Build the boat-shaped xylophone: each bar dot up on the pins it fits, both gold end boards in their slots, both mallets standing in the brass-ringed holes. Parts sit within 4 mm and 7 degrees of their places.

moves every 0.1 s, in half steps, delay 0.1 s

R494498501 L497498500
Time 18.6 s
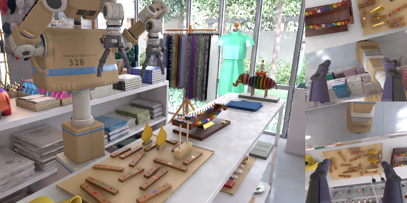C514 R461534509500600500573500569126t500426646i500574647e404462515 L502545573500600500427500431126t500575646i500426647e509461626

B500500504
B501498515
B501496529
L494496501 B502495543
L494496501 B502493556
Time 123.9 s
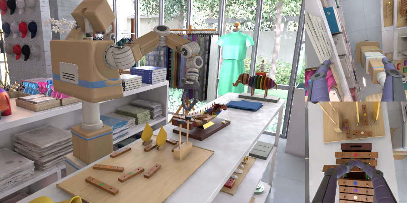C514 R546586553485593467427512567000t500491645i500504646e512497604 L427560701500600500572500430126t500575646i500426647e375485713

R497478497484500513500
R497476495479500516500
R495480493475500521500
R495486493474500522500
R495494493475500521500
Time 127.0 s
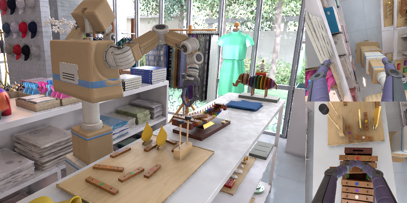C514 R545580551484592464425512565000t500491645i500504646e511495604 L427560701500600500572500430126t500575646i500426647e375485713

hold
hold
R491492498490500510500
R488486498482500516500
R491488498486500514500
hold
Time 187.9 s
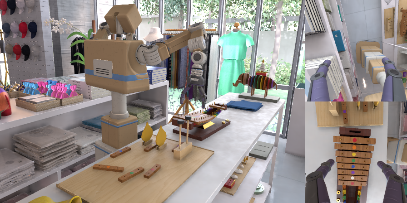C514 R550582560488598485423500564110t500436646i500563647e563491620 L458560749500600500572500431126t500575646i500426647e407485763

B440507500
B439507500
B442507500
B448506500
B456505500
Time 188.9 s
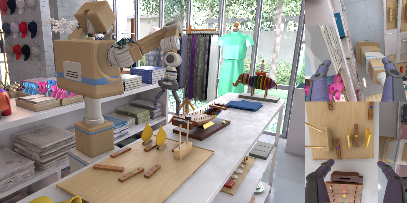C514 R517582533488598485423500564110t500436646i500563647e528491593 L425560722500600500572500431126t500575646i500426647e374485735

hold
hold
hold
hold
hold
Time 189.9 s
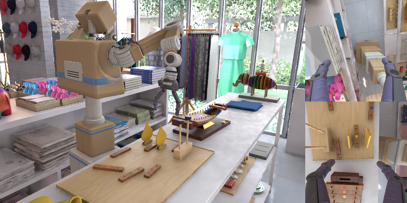C514 R517582532488598485423500564107t500438646i500562647e529491592 L425560722500600500572500431126t500575646i500426647e374485735

R451508436t500506500i500488500
R441514428t500504500i500488500
R430520424499498502500t500504500i500488500
R424526429t500506500i500488500
R420530437t500508500i500488500
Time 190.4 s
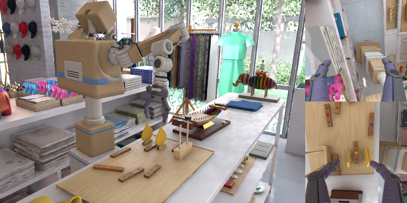C514 R502586514487598486423499563074t500451646i500541647e532494571 L425559722500600500572500431126t500575646i500426647e374485735

R414536447497500500500t500509500i500488500
R412540456t500508500i500488500
R408540463t500511500i500495500
R409540469497498500500t500512500i500495500
R417544475t500512500
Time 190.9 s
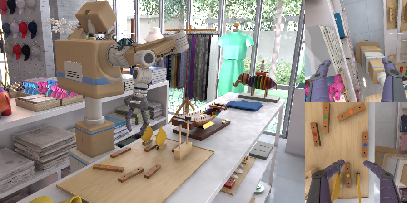C514 R480597501487598485423500563045t500465646i500527647e528504544 L425560722500600500572500431126t500575646i500426647e374485735

R432544482t500502499i500495499
R455538489t500505498i500489497
R475530495t500503499i500497499
R490516500t500509499i500492498
Rt500502501i500506502
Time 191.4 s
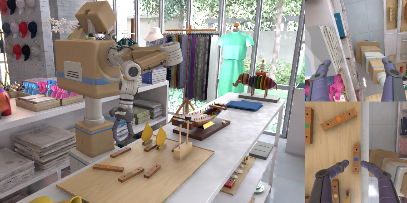C514 R467608498487598484422500563027t500475645i500519645e520516528 L425560722500600500572500431126t500575646i500426647e374485735

hold
R498498499
R498500499
R498510499t500499500i500501500
R498522499
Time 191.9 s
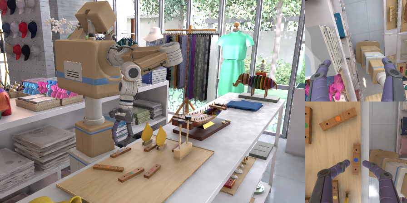C514 R467608498487598484422500563031t500476646i500524647e520517528 L425560722500600500572500431126t500575646i500426647e374485735

R497532500
R497534500
R497530500
R497522500
R497510500
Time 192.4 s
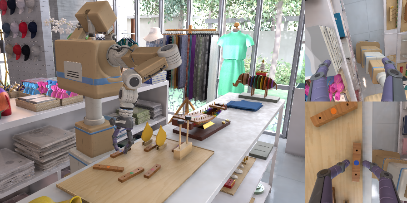C514 R467617498487598484422500563032t500475646i500524647e518519526 L425560722500600500572500431126t500575646i500426647e374485735

hold
hold
Rt500504500i500495500
hold
Rt500504500i500495500
Rt500505500i500495500
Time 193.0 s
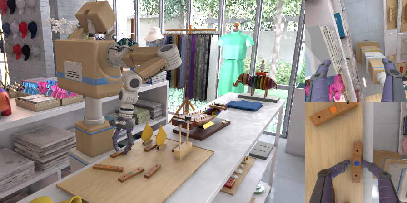C514 R467617498487598483422501563028t500477646i500521647e518520526 L425560722500600500572500431126t500575646i500426647e374485735

Ri500499500
R496502502
Rt500506499
Rt500506499
Ri500499499
Rt500506499
hold
Rt500502499i500497499
Rt500510496i500485495
Rt500518493i500474489
Rt500523490i500468484
Rt500516493i500470486
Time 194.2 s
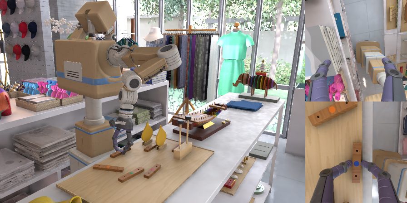C514 R467618498487598484422500563017t500485644i500518646e518520526 L425560722500600500572500431126t500575646i500426647e374485735

R501488498t500516493i500470486
R503470500
R512446502500496500500
R525426508500492500500t500511495i500479491
R543418514500488500500t500509497i500483494
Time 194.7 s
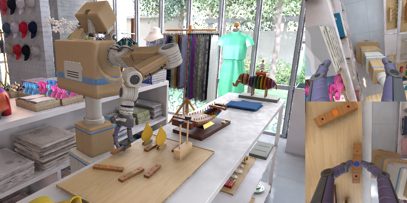C514 R468612498487598484421500562015t500485644i500517646e520517528 L426559722500600500572500431126t500575646i500426647e374485735

R563418521501484498500t500511496i500480492
R576424524501480498500t500514494i500477490
R582428526500476500500t500516492i500475488
R589440530500474500500t500519491i500473486
R594456534503474500500t500518491
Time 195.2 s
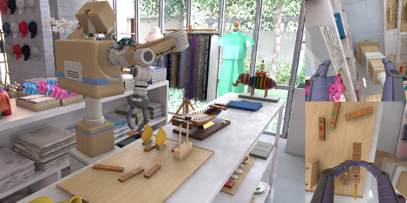C514 R486592503490598481413500549015t500485645i500516646e529501548 L426560722500600500572500431126t500575646i500426647e374485735

R599470537503472500500t500515493i500476489
R602480540501470498500t500509496i500485494
R599488543500470500500t500506498i500489496
R601494547501470498500e500490585
R597498552501470498500e494494576
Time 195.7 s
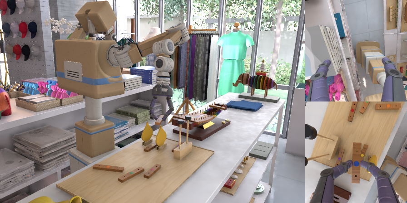C514 R512585513494598480403500525016t500484645i500516646e532495574 L426560722500600500572500431126t500575646i500426647e374485735

R595498555500470497500t500508497e493498572
R594498562501468498500
R590498567501468498500
R586498571501468498500
R582498573501470498500t500509496i500488495
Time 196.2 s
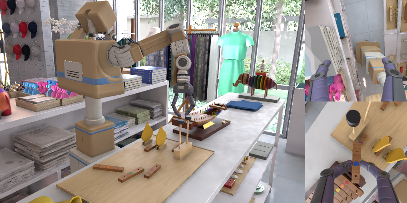C514 R539585529500598479400500497016t500484645i500516646e530495592 L425560722500600500572500431126t500575646i500426647e374485735

R580498579501468498500t500508497i500489496
R573498581500468497500t500509497i500488496
R569498586500468497500t500508497i500489496
R567498589501470498500
R564498592500470500500e483504533
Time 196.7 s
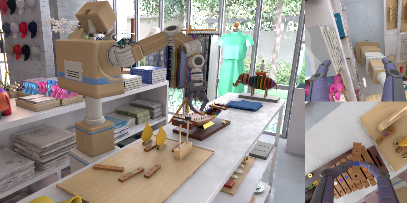C514 R560586549506598480405500469016t500484645i500517646e527497605 L426560722500600500572500431126t500575646i500426647e374485735

R560500594501470498500i500487495e486504527
R558498597501470498500i500489496e487504525
R553498599501470498500t500509496i500487495
R552500597501470498500t500508497i500489496
R551500599501470498500
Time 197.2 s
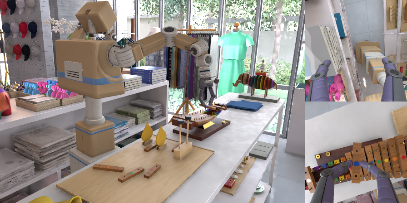C514 R576586575511598482417499444016t500484645i500517646e523498613 L425559722500600500572500431126t500575646i500426647e374485735

R544502594501472498500t500508497i500487496
R541508588501474498500t500511496i500484494
R532514568501480498500t500513495i500481492
R520522542501488498500t500515493i500478490
R508522519t500516492i500475488
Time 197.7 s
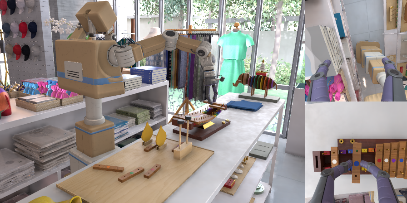C514 R589589599515598486432499426015t500485645i500517646e524504614 L425560722500600500572500431126t500575646i500426647e373485735

Rt500511495i500483493
Rt500506498i500489496
hold
hold
R497500500
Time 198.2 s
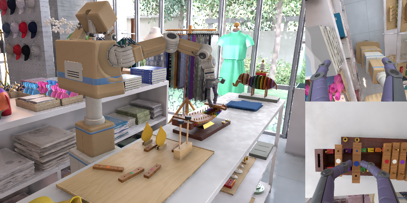C514 R590592601516598486434500425016t500484645i500517646e525506614 L425560722500600500572500431126t500575646i500426647e373485735

R497504500
R497506503
R497506503
R497506500
R496504499
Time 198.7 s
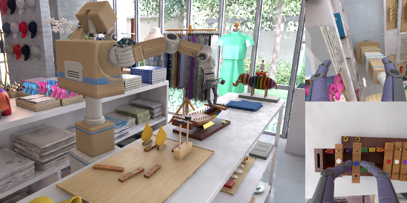C514 R590594602516598486434500425016t500484645i500517646e525507614 L425560722500600500572500431126t500575646i500426647e373485735

R496502499
R496502499
R496504499
R497506497
R498506499
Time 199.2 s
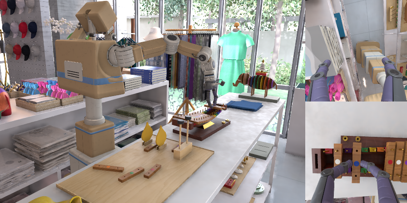C514 R590595602516598486434500425016t500484645i500517646e526508614 L425560722500600500572500431126t500575646i500426647e373485735

R497508500
R496508499
R496508499
R496508499
R496508499
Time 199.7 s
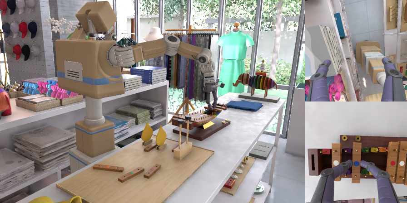C514 R590598602516598486434500425016t500484645i500517646e526510614 L425560722500600500572500431126t500575646i500426647e373485735

R496506499
hold
R498498499
hold
Rt500508496
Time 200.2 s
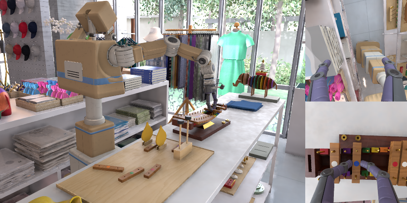C514 R590600602516598486434500425016t500484645i500517646e526511614 L425560722500600500572500431126t500575646i500426647e373485735

Rt500504498i500494498
R496498499t500501500i500499500
Rt500498500i500502500
Rt500497500i500503500
R497496500
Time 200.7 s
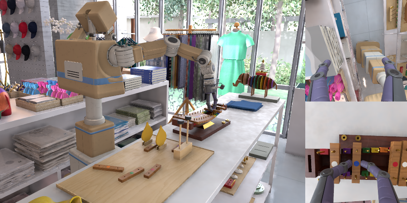C514 R590600602516598486434500425018t500483645i500518646e526512614 L425560722500600500572500431126t500575646i500426647e373485735

hold
R496488499t500498501
R497476497t500498501i500501500
R495458496500498500500t500498501
R489442491
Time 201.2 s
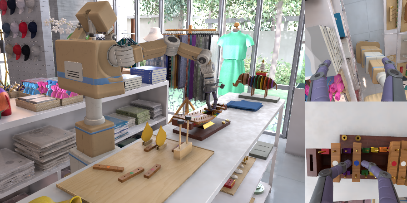C514 R590598602516598486434500425024t500480645i500520646e526510614 L425560722500600500572500431126t500575646i500426647e373485735

R477444481502500501500t500499500
R462468464503500503500
R458492460502498504500
R466504466502498504500
R477506478
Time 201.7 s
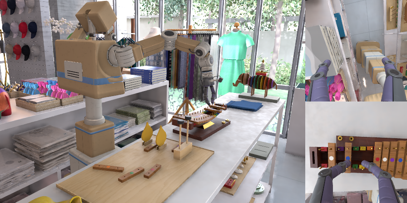C514 R584589596515598488435501424026t500478646i500521646e522503617 L425560722500600500572500431126t500575646i500426647e374485735

hold
hold
hold
R483494486t500489500i500511500
R470490470502500501500t500477500i500523500
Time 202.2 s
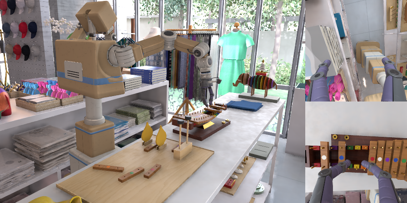C514 R582590593514598489435500424026t500478646i500521646e522503617 L425560722500600500572500431126t500575646i500426647e374485735

R453486453503498503500t500467500i500534500e494482498
R439486439503496505500t500463500i500539500e495476493
R425486428505496507500t500473501i500532500e499482492
R423488423505498507500t500485500e506490487
R421492419505498507500t500491499i500508499e511492480
